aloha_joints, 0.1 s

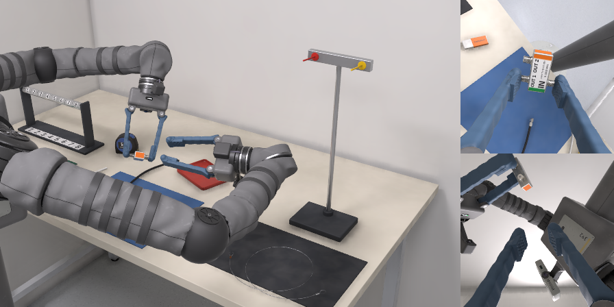R joints 58 49 -62 80 -61 118 -166, 449 -167 264, -53 85 0, -70 -44 -56, 32. L joints 81 19 -78 83 -103 115 -94, 452 -25 204, -49 -31 -82, -78 57 25, 46. Camera -255 -1172 886, 59 67 -46, 74 -67 -1
[1.420, 0.327, -1.360, 1.442, -1.789, 2.014, -1.641, 0.37, 1.010, 0.849, -1.091, 1.389, -1.063, 2.065, -2.895, 0.26]

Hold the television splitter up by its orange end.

[1.427, 0.316, -1.341, 1.306, -1.688, 2.110, -2.026, 0.29, 1.031, 0.760, -1.084, 1.403, -1.020, 1.933, -2.809, 0.26]
